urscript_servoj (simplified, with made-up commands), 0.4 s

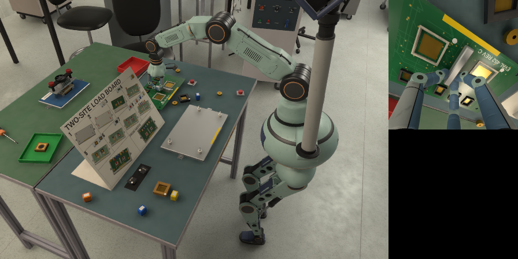R joints 13 50 62 2 60 -93, 615 -139 34, 0 0 -100, 18 98 0, 6, tips 0 -17 146, 4 6 145, -6 6 144. Torso joints 275. Base. Camera 160 1122 987, 15 -71 -68, -98 -21 1
servoj([0.2185, 0.8784, 1.0817, 0.0380, 1.0478, -1.6225])
rq_move(245)
set_thumb([0.000, -0.017, 0.146])
set_index([0.004, 0.006, 0.145])
set_middle([-0.006, 0.006, 0.144])
set_torso([0.275])
set_base([0.000, 0.000, 0.0000])

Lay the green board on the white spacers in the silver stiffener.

servoj([0.2231, 0.8023, 1.1500, 0.0383, 1.0544, -1.6269])
rq_move(190)
set_thumb([0.000, 0.015, 0.124])
set_index([-0.030, -0.017, 0.108])
set_middle([0.026, -0.015, 0.112])
